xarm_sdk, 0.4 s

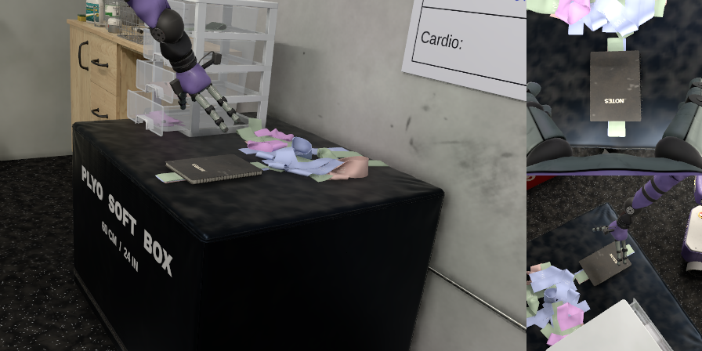R 495 505 749, 35 40 -85, 73 -68 -2, 126, tips 18 -101 127, 18 103 129, -18 101 129, -18 -102 129. Camera 837 -772 1068, -14 93 -33, 98 19 10
arm.set_servo_cartesian([494.8, 504.8, 749.4, -178.4, -31.8, 46.0])
arm.set_gripper_position(850)
arm.move_thumb(18.4, -100.8, 127.2)
arm.move_index(18.4, 102.7, 128.6)
arm.move_middle(-18.4, 101.0, 129.4)
arm.move_ring(-18.4, -102.1, 128.7)

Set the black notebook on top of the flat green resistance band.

finish()
